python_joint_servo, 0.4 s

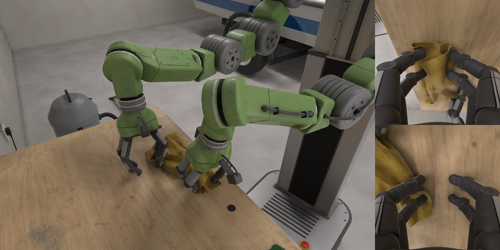R joints 4 40 33 34 144 132 150, 680 -185 900, 6 20 -98, 95 -32 0, 35, tips 18 -25 146, 18 25 146, -18 26 146, -18 -26 146. L joints -18 47 12 53 143 142 -45, 619 -54 902, -7 -30 -95, 97 -23 0, 35, tips 18 25 146, 18 -25 147, -18 -25 147, -18 25 147. Torso joints 644. Camera 943 247 1364, -56 -59 -58, -71 70 -3
right.servo_j([0.065, 0.704, 0.581, 0.597, 2.517, 2.298, 2.623])
right.gripper.move(0.035)
right.move_thumb(0.018, -0.025, 0.146)
right.move_index(0.018, 0.025, 0.146)
right.move_middle(-0.018, 0.026, 0.146)
right.move_ring(-0.018, -0.026, 0.146)
left.servo_j([-0.309, 0.819, 0.215, 0.932, 2.497, 2.486, -0.782])
left.gripper.move(0.035)
left.move_thumb(0.018, 0.025, 0.146)
left.move_index(0.018, -0.025, 0.147)
left.move_middle(-0.018, -0.025, 0.147)
left.move_ring(-0.018, 0.025, 0.147)
torso.move(0.644)

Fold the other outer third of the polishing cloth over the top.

right.servo_j([0.068, 0.743, 0.544, 0.580, 2.534, 2.271, 2.635])
right.move_index(0.018, 0.026, 0.146)
left.servo_j([-0.308, 0.818, 0.213, 0.932, 2.500, 2.483, -0.780])
left.move_index(0.018, -0.026, 0.147)
left.move_middle(-0.018, -0.026, 0.146)
